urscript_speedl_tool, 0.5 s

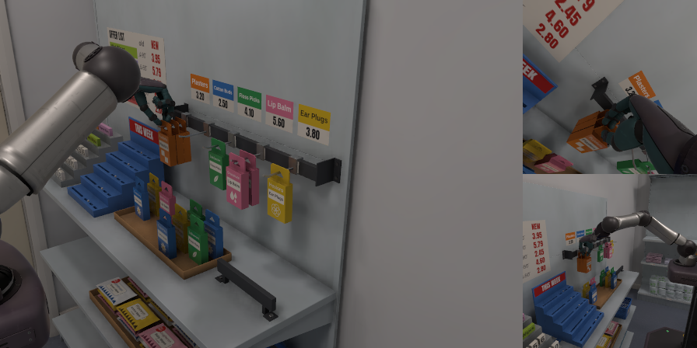R -260 354 1254, 36 93 -6, 73 -24 64, 8, tips 15 35 124, 24 58 125, 7 58 125, -10 40 66, -21 39 59. Base. Camera 642, 0 37 93, 100 -1 0

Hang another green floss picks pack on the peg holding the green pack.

speedl(in_tool([-0.046, -0.038, -0.046, 0.03, 0.00, -0.01]), a=5)
rq_move(219)
set_thumb([0.000, -0.006, 0.000])
set_index([0.000, 0.005, 0.000])
set_middle([0.000, 0.005, 0.000])
set_ring([0.000, 0.000, 0.000])
set_little([0.000, 0.000, 0.000])
set_base([0.000, 0.000, 0.000])
